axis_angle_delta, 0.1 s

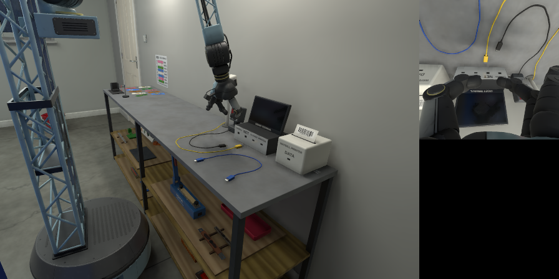R 648 -357 175, 32 12 -94, -15 99 8, 28, tips 0 -27 158, 30 123 159, 0 25 160, -30 123 159. Camera 109 -1228 480, 42 82 -38, 90 -44 2

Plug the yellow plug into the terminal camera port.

position: 3.0 0.9 -0.7; rotation: 0.06 -0.95 0.32 1.6; thumb: 0.0 0.0 0.1; index: 0.0 0.3 -0.3; middle: 0.0 0.0 0.0; ring: 0.0 0.3 -0.3
